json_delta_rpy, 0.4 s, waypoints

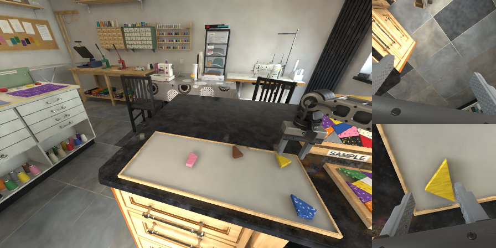R 326 -545 55, -1 -1 -100, 65 76 -1, 59. L 218 263 433, 0 0 -100, 0 100 0, 110. Base. Head -23 31. Camera 123 -35 413, 79 -34 -51, -39 -92 0

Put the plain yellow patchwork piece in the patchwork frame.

{"right": {"position": {"x": 4.3, "y": 3.1, "z": -5.2}, "rotation": {"roll": 0.5, "pitch": -0.3, "yaw": 1.1}}, "left": {"position": {"x": -0.2, "y": -0.2, "z": 0.0}}, "base": {"forward": 0.0, "left": 0.1, "turn_left": 0.0}}
